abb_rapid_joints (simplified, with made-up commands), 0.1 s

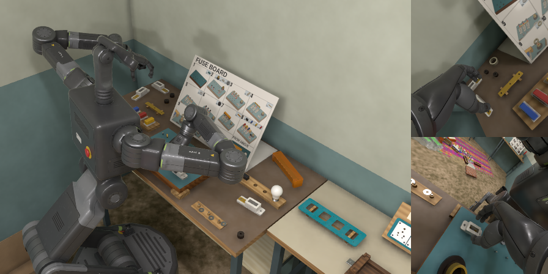R joints 86 42 -83 128 120 -103 -99, 239 -160 86, 1 0 -100, -98 -18 -1, 40, tips 15 19 124, 23 74 125, 7 74 125, -10 40 65, -22 39 57. L joints 41 115 -38 126 95 -41 18, 373 420 166, 2 0 -100, -99 12 -2, 68, tips 15 -5 125, 24 -89 126, 6 -89 125, -10 -40 66, -21 -39 60. Torso joints 226. Base. Camera -408 -1318 1272, 44 66 -62, 84 -55 1
T_ROB_R: MoveAbsJ [85.8,41.7,-83.0,127.9,120.3,-102.7,-99.2], v10, fine, tool0;
T_ROB_R: g_MoveTo 40.2;
T_ROB_R: Set_thumb [14.9,18.8,124.4];
T_ROB_R: Set_index [23.4,73.8,125.3];
T_ROB_R: Set_middle [6.5,74.0,125.4];
T_ROB_R: Set_ring [-9.8,40.3,64.9];
T_ROB_R: Set_little [-21.7,39.4,56.9];
T_ROB_L: MoveAbsJ [41.1,115.0,-37.9,125.6,95.3,-41.4,18.1], v10, fine, tool0;
T_ROB_L: g_MoveTo 68.2;
T_ROB_L: Set_thumb [15.2,-5.5,124.7];
T_ROB_L: Set_index [24.2,-88.6,125.6];
T_ROB_L: Set_middle [6.2,-88.7,125.4];
T_ROB_L: Set_ring [-10.0,-40.3,66.0];
T_ROB_L: Set_little [-21.2,-39.0,59.7];
Set_torso [226.4];
Set_base [0.0,0.0,0.0];

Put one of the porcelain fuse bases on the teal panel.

T_ROB_R: MoveAbsJ [87.9,47.3,-80.0,127.4,124.8,-101.8,-94.9], v300, fine, tool0;
T_ROB_R: g_MoveTo 40.3;
T_ROB_R: Set_thumb [15.0,19.0,124.4];
T_ROB_R: Set_index [23.3,73.9,125.3];
T_ROB_R: Set_middle [6.6,74.1,125.4];
T_ROB_R: Set_ring [-9.9,40.1,65.7];
T_ROB_R: Set_little [-21.5,39.5,58.3];
T_ROB_L: MoveAbsJ [44.9,107.5,-42.2,115.6,106.5,-42.2,-11.2], v400, fine, tool0;
T_ROB_L: g_MoveTo 72.9;
T_ROB_L: Set_thumb [15.3,-2.6,124.6];
T_ROB_L: Set_index [24.2,-90.3,125.4];
T_ROB_L: Set_middle [6.1,-90.3,125.3];
T_ROB_L: Set_ring [-10.0,-40.7,65.8];
T_ROB_L: Set_little [-20.9,-38.9,59.8];
Set_base [-0.1,0.0,0.0];
